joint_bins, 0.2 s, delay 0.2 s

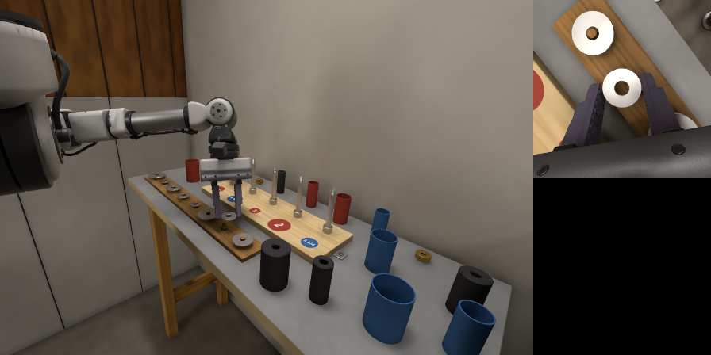R joints -61 82 87 127 73 91 74, 560 -68 54, -29 -25 -92, -64 76 0, 35. Torso joints 587. Base. Camera 137 -335 327, 86 36 -35, 40 -92 4

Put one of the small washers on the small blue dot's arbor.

155 136 120 111 122 127 117 66 128 128 128 128
